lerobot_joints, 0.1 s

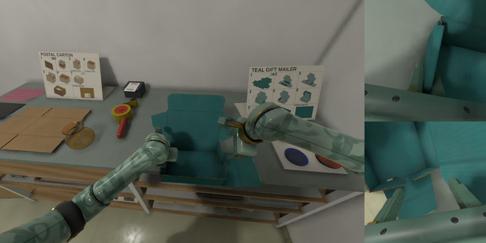R joints 70 44 -71 122 89 -102 15, 464 -142 982, 36 16 -92, 93 -5 36, 83. L joints 30 17 -44 112 52 -121 90, 463 107 865, 43 1 -90, 2 -100 0, 9. Torso joints 350. Base. Head 5 43. Camera 142 6 1391, 72 6 -69, 9 -100 0
{"right_j1.pos": 70.2, "right_j2.pos": 44.1, "right_j3.pos": -70.7, "right_j4.pos": 122.0, "right_j5.pos": 88.8, "right_j6.pos": -102.0, "right_j7.pos": 15.2, "right_grip.pos": 76, "left_j1.pos": 29.5, "left_j2.pos": 17.2, "left_j3.pos": -44.1, "left_j4.pos": 111.5, "left_j5.pos": 52.4, "left_j6.pos": -121.5, "left_j7.pos": 90.0, "left_grip.pos": 8, "t1.pos": 349.7, "forward.pos": 0.0, "left.pos": 0.0, "turn_left.pos": 0.0, "pan.pos": 5.1, "tilt.pos": 43.4}

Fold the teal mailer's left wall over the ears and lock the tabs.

{"right_j1.pos": 63.7, "right_j2.pos": 48.1, "right_j3.pos": -65.1, "right_j4.pos": 123.2, "right_j5.pos": 69.8, "right_j6.pos": -88.3, "right_j7.pos": 9.3, "right_grip.pos": 73, "left_j1.pos": 29.3, "left_j2.pos": 17.7, "left_j3.pos": -45.0, "left_j4.pos": 109.8, "left_j5.pos": 50.7, "left_j6.pos": -118.1, "left_j7.pos": 88.6, "left_grip.pos": 8, "t1.pos": 349.1, "forward.pos": 0.1, "left.pos": -0.1, "turn_left.pos": 0.0, "pan.pos": 5.1, "tilt.pos": 43.4}
